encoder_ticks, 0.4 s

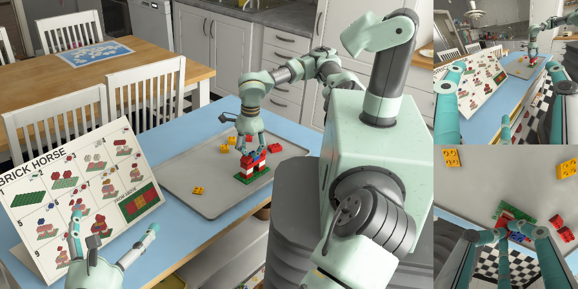R joints 40 85 -49 132 -132 103 -41, 306 -400 928, 0 0 -100, -57 -83 0, 15, tips 0 -7 142, 18 2 146, -20 6 147. L joints 33 39 2 93 -96 109 -155, 486 232 1116, 11 -98 -14, -91 -16 38, 142, tips 0 82 147, 71 -41 147, -71 -41 147. Torso joints 398. Base. Camera 203 729 1676, 15 -83 -54, -98 -19 1
2499,3015,1485,3555,547,3222,1577,15,0,-7,142,18,2,146,-20,6,147,2426,2489,2076,3108,952,3285,290,142,0,82,147,71,-41,147,-71,-41,147,398,0,0,2048

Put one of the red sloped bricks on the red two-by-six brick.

2483,3034,1487,3550,569,3186,1636,0,0,-7,142,1,1,139,-3,2,139,2426,2489,2076,3108,952,3285,290,142,0,82,147,71,-41,147,-71,-41,147,398,0,0,2048
